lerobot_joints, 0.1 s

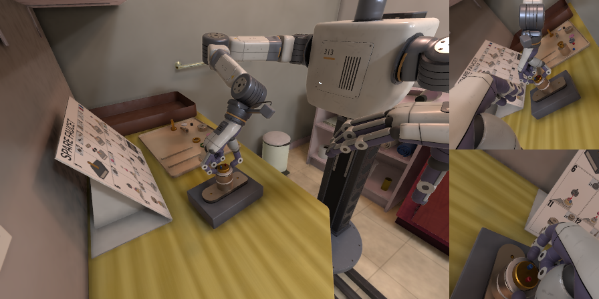R joints 96 20 -104 101 55 -71 96, 574 11 959, 0 11 -99, 100 -5 0, 26, tips 16 19 107, 16 75 107, 6 45 63, -10 43 57, -22 42 51. L joints 57 74 -37 99 128 -78 -51, 480 310 1117, 8 -30 -95, -24 92 -31, 96, tips 15 12 123, 21 -106 124, 4 -106 125, -13 -107 122, -28 -104 102. Torso joints 691. Base. Camera 781 407 1314, -40 -74 -54, -86 51 -6
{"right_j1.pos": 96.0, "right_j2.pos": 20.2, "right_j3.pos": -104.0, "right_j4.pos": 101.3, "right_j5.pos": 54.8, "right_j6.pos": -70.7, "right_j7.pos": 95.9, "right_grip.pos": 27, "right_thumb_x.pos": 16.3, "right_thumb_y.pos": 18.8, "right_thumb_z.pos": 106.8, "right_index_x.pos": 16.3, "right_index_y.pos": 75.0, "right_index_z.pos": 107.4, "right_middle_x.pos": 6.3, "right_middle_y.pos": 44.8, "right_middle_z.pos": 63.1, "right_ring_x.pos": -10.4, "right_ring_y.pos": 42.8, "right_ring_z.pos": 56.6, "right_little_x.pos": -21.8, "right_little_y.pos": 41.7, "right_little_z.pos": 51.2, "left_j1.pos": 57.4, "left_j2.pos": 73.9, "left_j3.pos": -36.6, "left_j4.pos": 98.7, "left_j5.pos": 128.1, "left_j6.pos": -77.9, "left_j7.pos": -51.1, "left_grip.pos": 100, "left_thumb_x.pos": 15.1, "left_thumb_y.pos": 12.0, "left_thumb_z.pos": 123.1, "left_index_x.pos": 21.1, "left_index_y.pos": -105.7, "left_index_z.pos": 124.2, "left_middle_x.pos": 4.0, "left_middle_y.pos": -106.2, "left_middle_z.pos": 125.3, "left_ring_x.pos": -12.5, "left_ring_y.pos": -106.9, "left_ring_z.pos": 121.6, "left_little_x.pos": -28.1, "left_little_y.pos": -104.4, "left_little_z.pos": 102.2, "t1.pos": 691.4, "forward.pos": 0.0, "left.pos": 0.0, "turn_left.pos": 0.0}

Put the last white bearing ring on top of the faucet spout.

{"right_j1.pos": 95.7, "right_j2.pos": 20.1, "right_j3.pos": -104.1, "right_j4.pos": 101.2, "right_j5.pos": 54.5, "right_j6.pos": -70.6, "right_j7.pos": 96.0, "right_grip.pos": 12, "right_thumb_x.pos": 16.4, "right_thumb_y.pos": 22.9, "right_thumb_z.pos": 106.1, "right_index_x.pos": 16.8, "right_index_y.pos": 71.5, "right_index_z.pos": 106.9, "right_middle_x.pos": 6.3, "right_middle_y.pos": 44.8, "right_middle_z.pos": 63.1, "right_ring_x.pos": -10.6, "right_ring_y.pos": 43.0, "right_ring_z.pos": 56.5, "right_little_x.pos": -21.4, "right_little_y.pos": 41.7, "right_little_z.pos": 51.1, "left_j1.pos": 57.4, "left_j2.pos": 73.9, "left_j3.pos": -36.6, "left_j4.pos": 98.7, "left_j5.pos": 128.0, "left_j6.pos": -78.0, "left_j7.pos": -51.1, "left_grip.pos": 100, "left_thumb_x.pos": 15.1, "left_thumb_y.pos": 12.0, "left_thumb_z.pos": 123.1, "left_index_x.pos": 21.1, "left_index_y.pos": -105.7, "left_index_z.pos": 124.2, "left_middle_x.pos": 4.0, "left_middle_y.pos": -106.2, "left_middle_z.pos": 125.3, "left_ring_x.pos": -12.5, "left_ring_y.pos": -106.9, "left_ring_z.pos": 121.6, "left_little_x.pos": -28.1, "left_little_y.pos": -104.4, "left_little_z.pos": 102.2, "t1.pos": 691.4, "forward.pos": 0.0, "left.pos": 0.0, "turn_left.pos": 0.0}
